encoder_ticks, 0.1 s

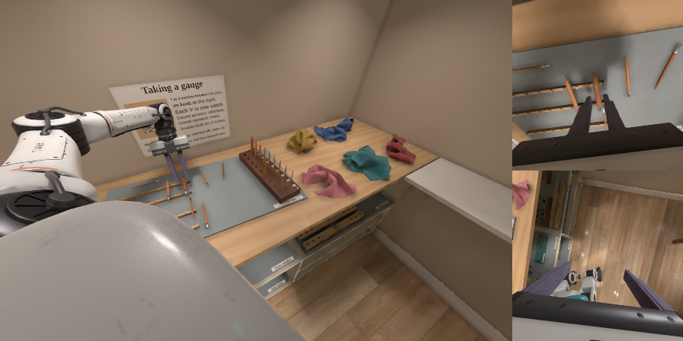R joints 6 114 34 134 -50 91 -109, 274 -280 331, 15 3 -99, -29 -95 -8, 128. L joints 45 86 -59 60 -73 92 38, 300 620 60, -14 -31 -94, 92 -40 0, 27. Torso joints 388. Base. Head 42 41. Camera 132 57 545, 56 51 -66, 67 -74 0
2118,3348,2432,3577,1478,3088,807,128,2557,3026,1378,2734,1217,3095,2484,27,388,0,0,2048,2530,2517

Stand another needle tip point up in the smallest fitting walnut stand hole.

2118,3347,2432,3577,1478,3088,807,128,2530,3027,1363,2750,1237,3054,2486,27,388,0,0,2048,2529,2517
